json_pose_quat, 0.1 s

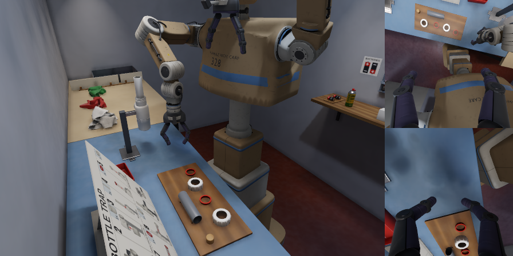R 325 -79 68, 0 1 -100, -82 58 1, 51, tips 0 -34 146, 0 33 147. L 253 121 472, 0 0 -100, 0 -100 0, 126, tips 0 75 146, 0 -74 147. Base. Camera 829 660 592, -56 -69 -46, -77 64 -3
{"right": {"position": [0.325, -0.079, 0.068], "rotation": [0.003, -0.460, 0.888, 0.005], "gripper": 0.051, "thumb": [0.000, -0.034, 0.146], "index": [0.000, 0.033, 0.147]}, "left": {"position": [0.253, 0.121, 0.472], "rotation": [0.002, -1.000, 0.000, 0.001], "gripper": 0.126, "thumb": [0.000, 0.075, 0.146], "index": [0.000, -0.074, 0.147]}, "base": [0.000, 0.000, 0.000]}

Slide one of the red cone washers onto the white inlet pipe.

{"right": {"position": [0.326, -0.077, 0.068], "rotation": [0.002, -0.460, 0.888, 0.004], "gripper": 0.050}, "left": {"position": [0.254, 0.124, 0.472], "rotation": [0.001, -1.000, 0.000, 0.001]}, "base": [0.010, 0.032, -0.001]}
